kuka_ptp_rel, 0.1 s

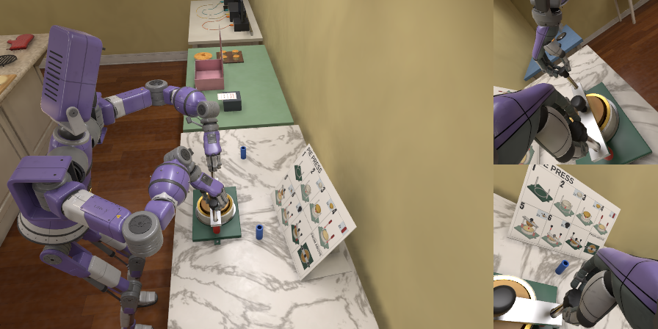R joints 105 38 -85 118 50 -99 97, 499 -103 1032, 0 0 -100, 94 -35 0, 33, tips 15 22 124, 21 70 125, 4 70 125, -13 65 122. L joints 103 47 -80 95 109 -65 -42, 493 105 1030, -1 0 -100, -9 100 0, 32, tips 15 -24 124, 21 -71 126, 3 -72 126, -12 -65 122. Torso joints 469. Base. Camera 534 -916 1920, 8 75 -66, 99 -11 -1

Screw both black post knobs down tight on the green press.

R: PTP_REL {A1 -0.30, A2 2.99, A3 0.54, A4 0.23, A5 1.82, A6 7.27, A7 -10.31}
R: GRIP(38.3)
R: SET_thumb({thumb_x 0.2, thumb_y -2.6, thumb_z 0.0})
R: SET_index({index_x 0.1, index_y 1.7, index_z 0.0})
R: SET_middle({middle_x 0.0, middle_y 1.7, middle_z -0.1})
R: SET_ring({ring_x 0.0, ring_y 3.4, ring_z 0.0})
L: PTP_REL {A1 1.40, A2 1.43, A3 -2.04, A4 4.22, A5 -7.88, A6 2.94, A7 14.74}
L: GRIP(38.4)
L: SET_thumb({thumb_x -0.1, thumb_y 2.4, thumb_z 0.0})
L: SET_index({index_x 0.1, index_y -3.2, index_z 0.0})
L: SET_middle({middle_x 0.0, middle_y -2.4, middle_z 0.0})
L: SET_ring({ring_x 0.0, ring_y -3.3, ring_z 0.0})
